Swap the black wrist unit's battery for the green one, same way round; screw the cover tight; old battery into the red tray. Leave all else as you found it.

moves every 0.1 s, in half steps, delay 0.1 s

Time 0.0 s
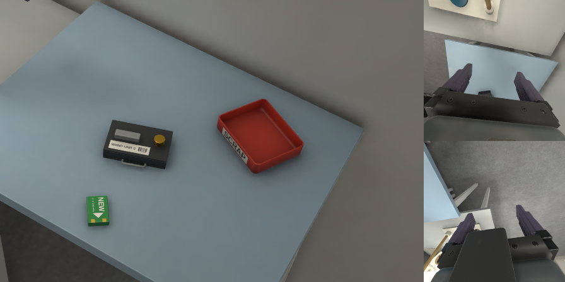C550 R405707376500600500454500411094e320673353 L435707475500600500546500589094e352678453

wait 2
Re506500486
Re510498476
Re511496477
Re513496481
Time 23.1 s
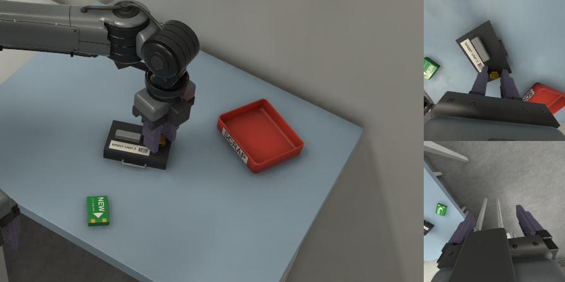C550 R450716361500600500436500423094e365681348 L505742443500600500583500556030e418687445

L500498500500608500500
L500500500499608502500
L501500498499608502500
L500500500500608500500
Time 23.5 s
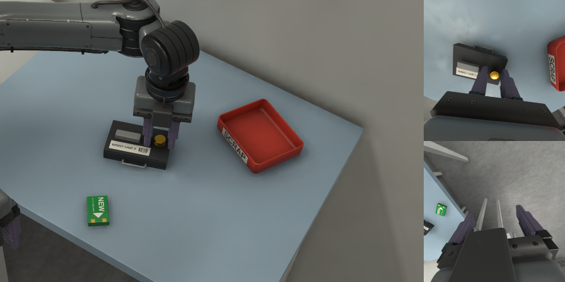C550 R450716361500600500436500423094e365681348 L505742443500600500597500476030e423686442

L500500500500608500500e516496494
L500498500500606500500e506498499
L500498500500606500500e500500500
L499500502500600500500e497502501
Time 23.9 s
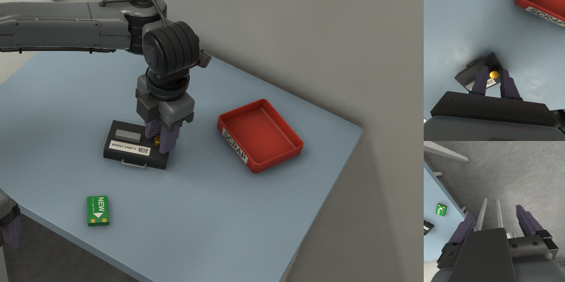C550 R450716361500600500436500423094e365681348 L505742443500600500548500412030e425686442

L500500500500562500500
L500500500500522500500
hold
L500500500500500500470
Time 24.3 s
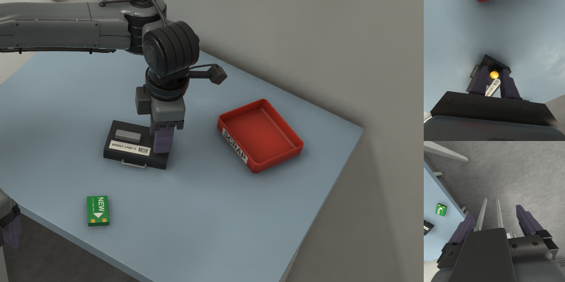C550 R450716361500600500436500423094e365681348 L505742443500600500522500402030e425686441

hold
L500500500
hold
hold
hold
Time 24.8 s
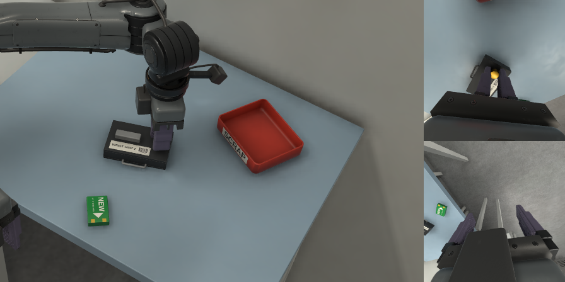C550 R450716361500600500436500423094e365681348 L505742443500600500522500402018e425686441

L500500500500496500500
L500504500500482500500
L500506500500464500500
L500506500500434500500
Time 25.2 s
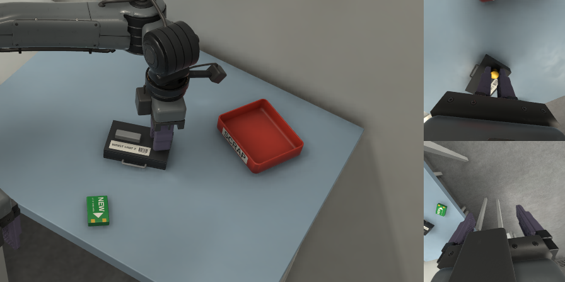C550 R450715361500600500436500423094e365681348 L505742443500600500531500405018e424686442

L500506500500406500500
L500506500500392500500
L500506500500390500500
L500506500500390500500
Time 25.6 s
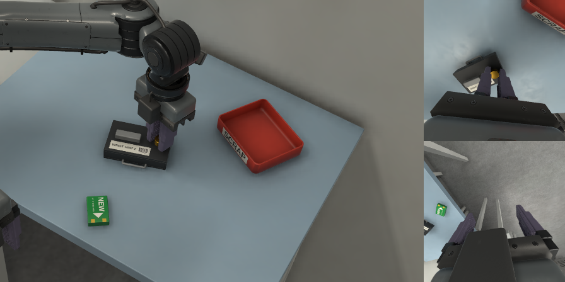C550 R450716361500600500436500423094e365681348 L506742443500600500585500448018e420687444

L500506500500390500500
L500506500500390500500
L500506500500390500500
L500506500500390500500
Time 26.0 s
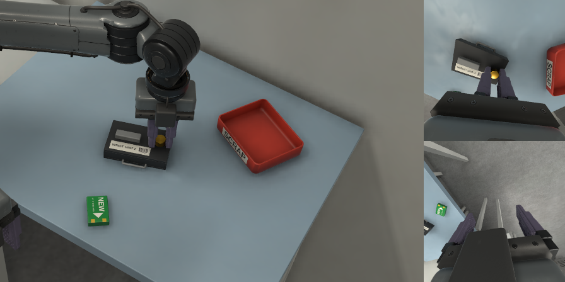C550 R450716361500600500436500423094e365681348 L506742443500600500596500528018e416687447

L500506500500390500500
L500506500500390500500
L498506499500392500500
L498506499500390500500
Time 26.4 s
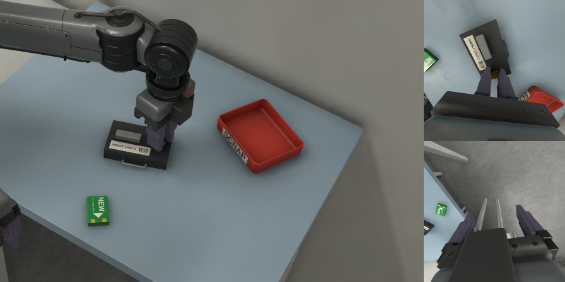C550 R450716361500600500436500423094e365681348 L506742443500600500543500590018e415687449

L498506499500390500500
L498506499500390500500
L498506499500390500500
L498506499500390500500
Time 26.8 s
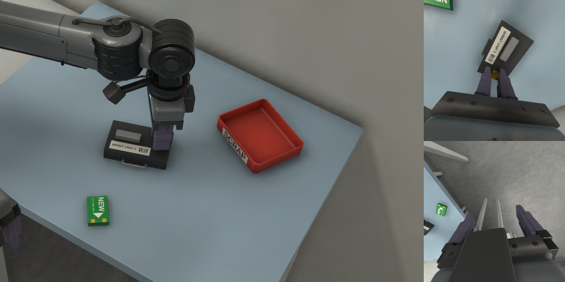C550 R450716361500600500436500423094e365681348 L506742443500600500462500593018e416687452

L498506499500390500500
L498506499500392500500
L498506499500390500500
L498506499500390500500
